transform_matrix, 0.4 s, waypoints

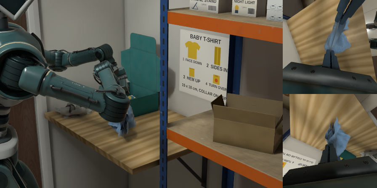R 458 19 165, 43 32 -85, -87 40 -29, 3. L 487 118 167, 29 -18 -94, -92 22 -33, 2. Base. Camera -34 -1539 754, 33 89 -31, 94 -35 -1
right matrix: -0.247 -0.868 0.430 0.458 -0.859 0.402 0.317 0.019 -0.448 -0.291 -0.846 0.165; gripper: 0.003
left matrix: -0.267 -0.919 0.291 0.487 -0.958 0.220 -0.184 0.118 0.105 -0.328 -0.939 0.167; gripper: 0.002
base: 0.000 0.000 0.000

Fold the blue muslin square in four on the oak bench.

right matrix: -0.232 -0.812 0.535 0.503 -0.843 0.442 0.306 -0.005 -0.485 -0.380 -0.788 0.159
left matrix: -0.250 -0.880 0.403 0.531 -0.963 0.181 -0.201 0.097 0.104 -0.438 -0.893 0.162
